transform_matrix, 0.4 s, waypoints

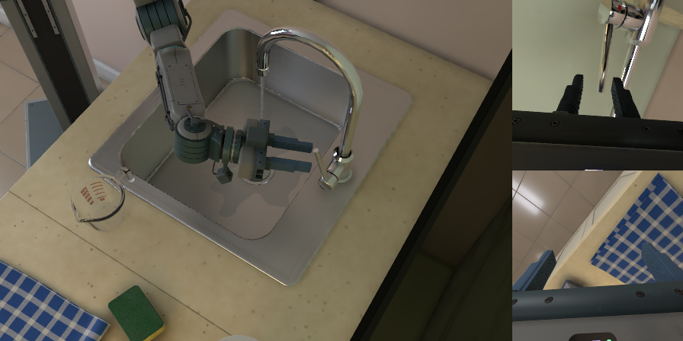R 724 -239 1084, 0 0 -100, 0 100 0, 110. L 663 532 1080, 32 94 -10, -94 31 -12, 36. Camera 1224 318 2055, -49 11 -87, 21 98 0
right matrix: -1.000 -0.001 -0.002 0.724 -0.001 1.000 -0.001 -0.239 0.002 -0.001 -1.000 1.084; gripper: 0.110
left matrix: 0.085 -0.943 0.321 0.663 -0.139 0.307 0.941 0.532 -0.987 -0.125 -0.105 1.080; gripper: 0.036

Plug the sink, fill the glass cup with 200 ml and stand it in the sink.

right matrix: -1.000 0.000 -0.001 0.724 0.000 1.000 0.000 -0.240 0.001 0.000 -1.000 1.084
left matrix: -0.220 -0.778 0.588 0.680 -0.196 0.626 0.755 0.466 -0.956 0.051 -0.290 1.098; gripper: 0.062
